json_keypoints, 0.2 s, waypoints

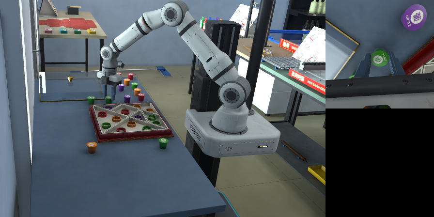R -313 -464 815, 0 0 -100, 68 73 0, 37. Base. Camera 1273 -683 1478, -87 27 -40, 26 96 9
{"arm": {"points": [-313.5, -463.8, 935.0, -332.5, -484.6, 814.9, -294.0, -442.9, 815.0]}, "base": [0.0, 0.0, 0.000]}

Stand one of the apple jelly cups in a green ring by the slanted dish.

{"arm": {"points": [-313.5, -463.7, 937.7, -330.8, -482.5, 817.7, -296.0, -444.9, 817.7]}, "base": [0.2, 0.0, 0.000]}
